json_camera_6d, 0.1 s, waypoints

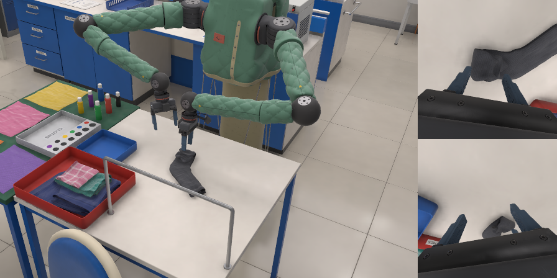R -204 -65 2139, 9 94 32, 90 -21 38, 91. L -100 26 2047, -9 90 42, -33 37 -87, 65. Base. Camera 1242, 4 -83 -56
{"right": {"position": [-0.204, -0.065, 2.139], "rotation": [-0.426, -0.250, 0.869, 0.900, -0.215, 0.380], "gripper": 0.091}, "left": {"position": [-0.100, 0.026, 2.047], "rotation": [0.940, 0.217, -0.261, -0.327, 0.367, -0.871], "gripper": 0.065}, "base": [0.000, 0.000, 0.000]}

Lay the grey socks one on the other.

{"right": {"position": [-0.205, -0.065, 2.139], "rotation": [-0.427, -0.258, 0.867, 0.899, -0.219, 0.378], "gripper": 0.091}, "left": {"position": [-0.095, 0.040, 2.076], "rotation": [0.941, 0.215, -0.262, -0.316, 0.280, -0.906], "gripper": 0.051}, "base": [0.000, 0.000, 0.001]}
